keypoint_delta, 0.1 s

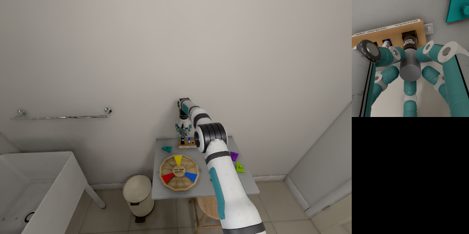R 53 731 750, 0 100 0, -44 0 90, 33, tips 0 -24 146, 23 -7 147, 14 20 146, -15 20 146, -23 -8 146. Base. Camera 1651, 0 61 79, 100 0 0

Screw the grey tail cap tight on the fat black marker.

R500499500514500518485501483t500500500i500500499m500500499r500500500l501500500 B500500500
